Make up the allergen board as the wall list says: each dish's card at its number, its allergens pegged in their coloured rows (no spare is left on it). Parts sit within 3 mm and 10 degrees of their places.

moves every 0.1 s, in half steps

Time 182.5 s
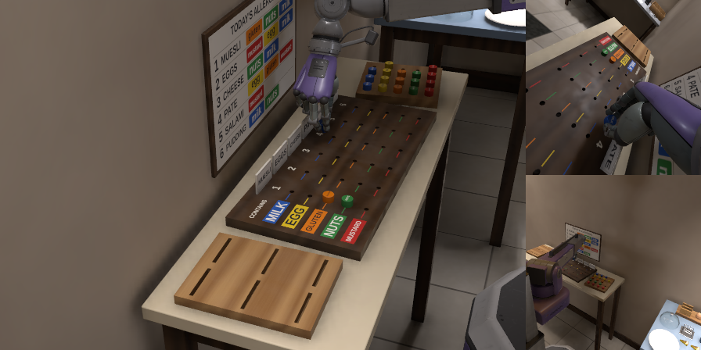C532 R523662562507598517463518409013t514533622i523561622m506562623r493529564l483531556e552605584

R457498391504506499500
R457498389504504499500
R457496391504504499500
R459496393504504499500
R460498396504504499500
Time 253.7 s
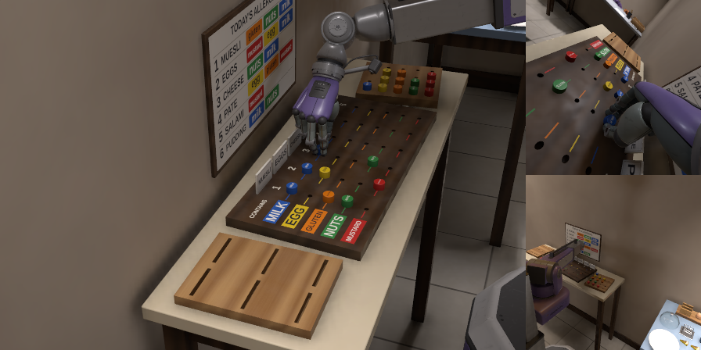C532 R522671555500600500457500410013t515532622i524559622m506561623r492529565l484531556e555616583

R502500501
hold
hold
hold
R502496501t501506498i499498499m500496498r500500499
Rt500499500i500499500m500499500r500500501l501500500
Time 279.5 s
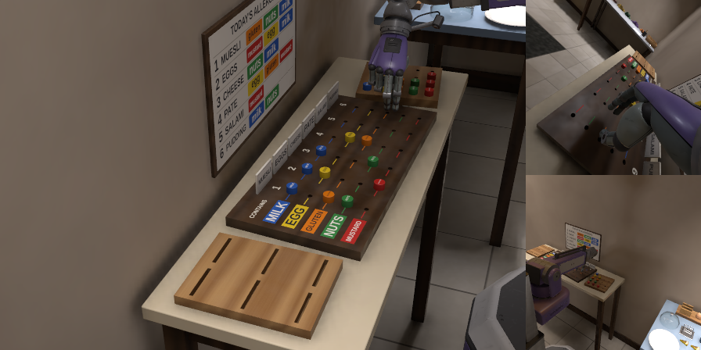C532 R564664595499600499474499404039t515520622i524574623m506574623r492532578l482532570e592609616

R564498602501484498500
R564498604502482500500
R564500602501482498500
R564500604501482498500
R564500602501482498500
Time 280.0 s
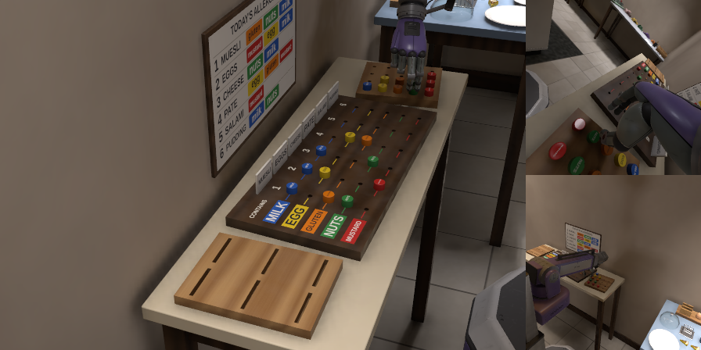C532 R578664616499600499486499401039t515520622i524574623m506574623r492532578l482532570e601609636

R561500600502484500500
R560500594502484500500
R551504584501486498500
R541510568501488498500
R530516546501492498500
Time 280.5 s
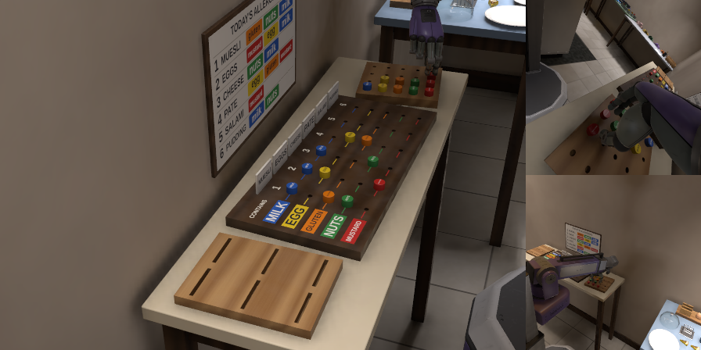C532 R592664639499600499499499400039t515520622i524574623m506574623r492532578l482532570e608610653

R517516527
R509510512
R503504505502498500500
hold
R500500500
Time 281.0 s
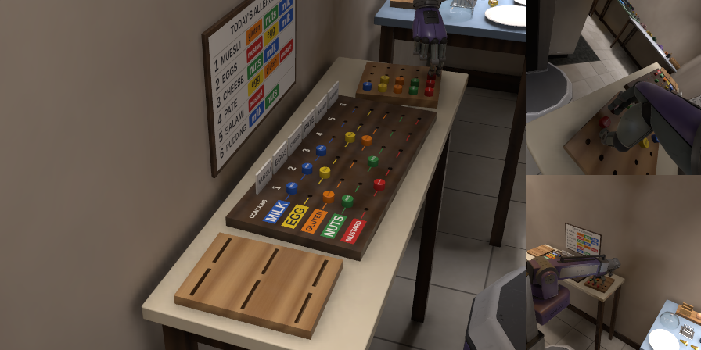C532 R594667643500600500502500400039t515520622i524574623m506574623r492532578l482532570e609611655

hold
hold
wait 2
R502504500t500505500i500495500m500496500
R502510500498500500500t500506500i500493500m500495500
R502518500t500506500i500493500m500495500
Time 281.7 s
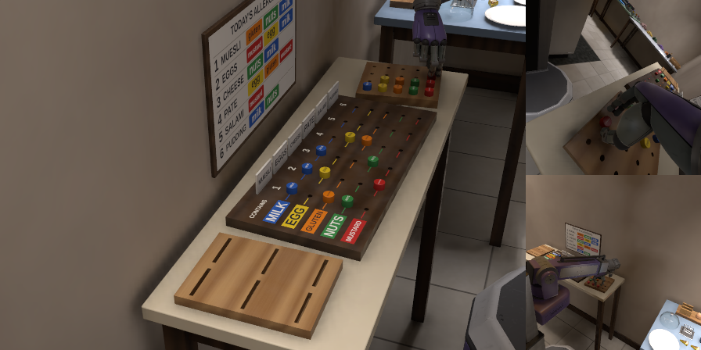C532 R594668643500600500502500400030t515525622i524569623m506570623r492532578l482532570e609612655

R502522500t500505500i500493500m500495500
R502518500t500505500i500493500m500495500
R500510500t499505500i500493499m500495500
R500504500t499505500i500494499m500495500
Rt500506500i500495499m500495500
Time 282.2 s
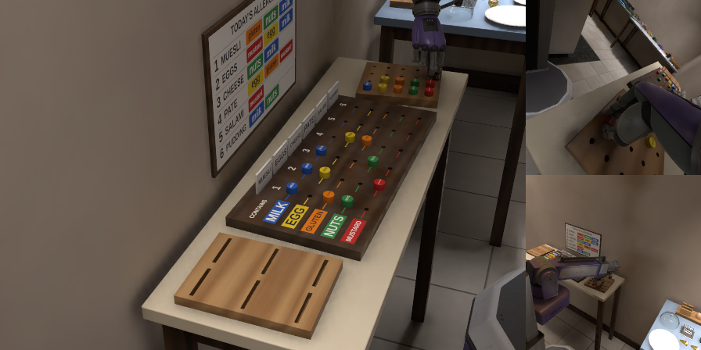C532 R594671643500600500502500400016t515531623i524561623m506563623r492532578l482532570e609615655

Rt500501499i500501500m500495500
Rt500503499i500499500m500499500
Rt500508497i499497499m500497498r500499499l501500500
Rt501513495i499493498m500495497r500499496l501499497
Rt501516495i498492498m500493497l502499496
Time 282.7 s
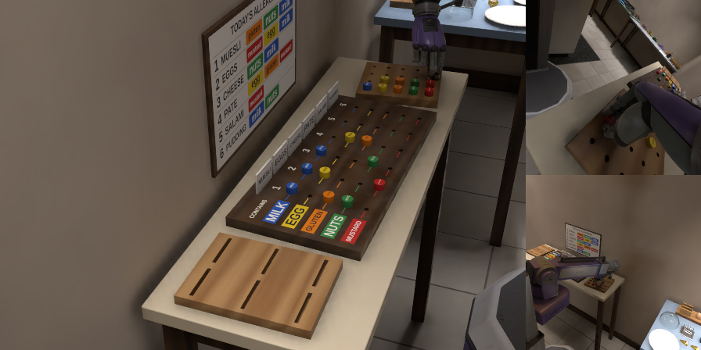C532 R594671643500600500502500400014t515532622i524560622m506561623r492531576l482532568e609615655

Rr500499496
Rt501514495r500499496l502499496
Rr500499496l501499496
Rr500499496l501499496
Rr500499496l501499496
Ri499493498r500499496
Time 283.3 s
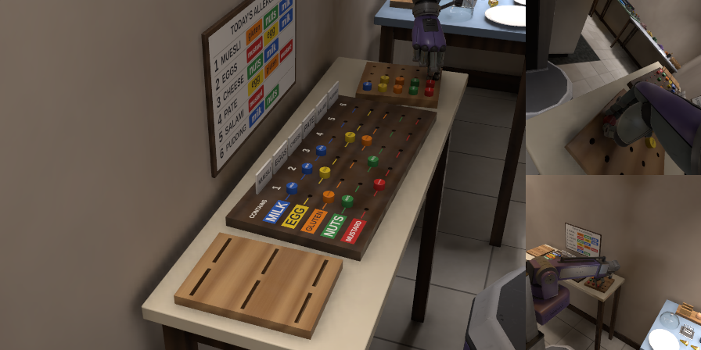C532 R594671643500600500502500400013t515532622i524560622m506561623r492529570l484530560e609615655

Rr500499496l500500498
Rr500499496l500501498
hold
Rr500500496l500501499
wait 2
R502494500
R502488500
R502474500
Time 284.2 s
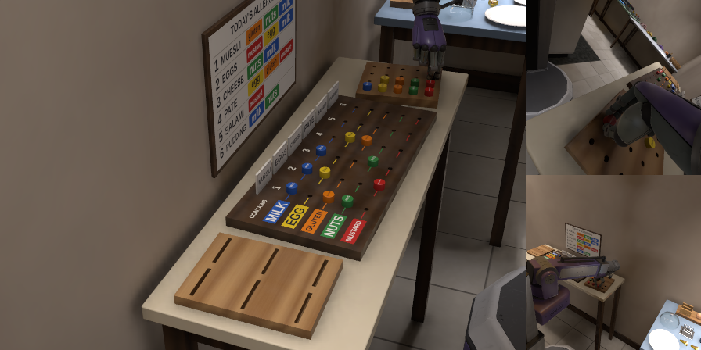C532 R594671643500600500502500400013t515532622i524560622m507561623r492528565l483531557e609615655

R500462498
R495456489502502500500
R489460474
R477472446504504499500t502513496m499493497r499501498l501500500
R466484420506506501500
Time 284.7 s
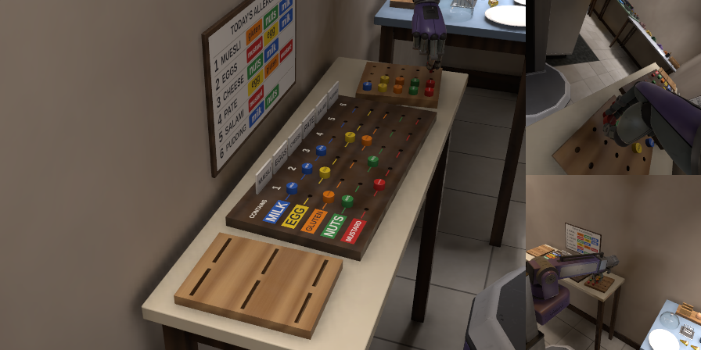C532 R593663639500600501501501400013t515532622i524560622m507561623r492528565l483531557e608607650

R457494397508506500500
R454498386509508502500
R452498380508508500500
R452498378508508500500
R454498377508508500500
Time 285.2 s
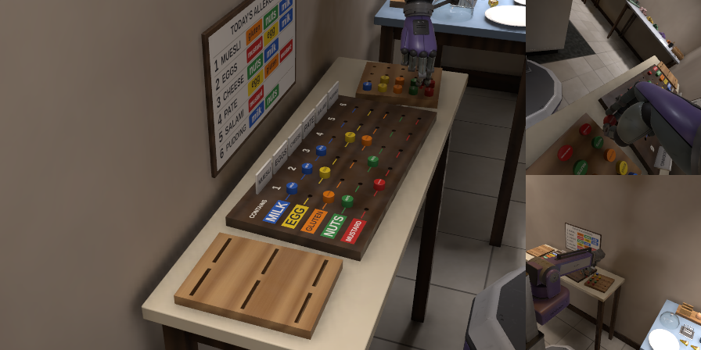C532 R581661612501600509495509401013t515532622i524560622m506561623r492529564l483531557e601605626

R454500377509508502500
R456500379509508502500
R458500378509508502500
R460500378508508500500
R460500378508508500500
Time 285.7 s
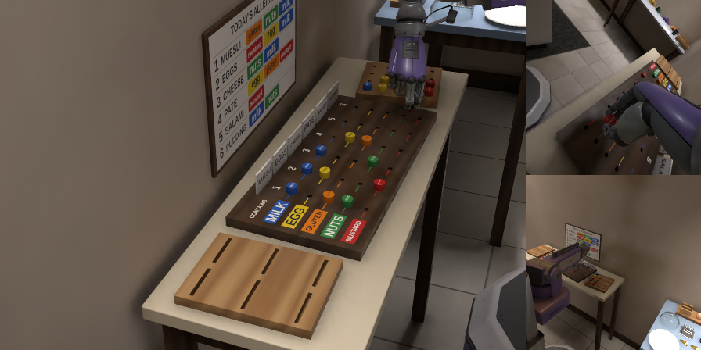C532 R571661583503598518488518402013t515532622i524560622m506561623r492529564l483531557e594603599

R461498384506508501500
R466498393506508501500
R472500410504506501500
R480502433504506501500
R488512458
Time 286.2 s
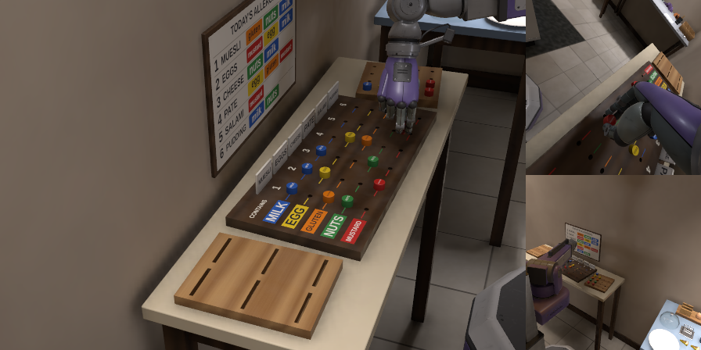C532 R563662560504597524483524404013t515532622i524560622m506561623r492529564l483531557e587603578

R495522479500502500500
R499526494
R500522500
R502514500
R502506501
